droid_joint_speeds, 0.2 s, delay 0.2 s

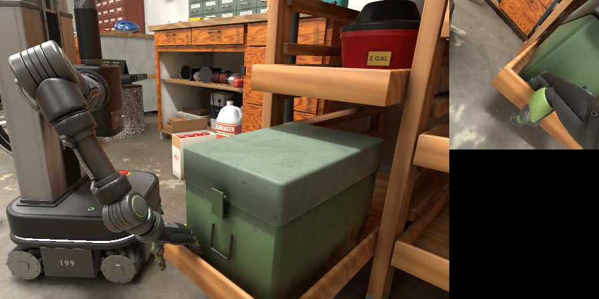R joints 149 64 -30 98 29 -34 -135, 365 -339 45, 6 6 -100, 70 71 8, 61, tips 16 11 113, 25 88 113, 7 88 114, -11 90 111, -28 88 95. Torso joints 227. Camera 493 -953 511, -3 95 -30, 100 3 2

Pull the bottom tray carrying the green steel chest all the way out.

[0.04, 0.00, -0.08, 0.00, 0.02, -0.03, -0.04, 0.42, 0.000, 0.000, 0.000, 0.000, 0.000, 0.000, 0.000, 0.000, 0.000, 0.000, 0.000, 0.000, -0.004, 0.010, -0.005, 0.000]
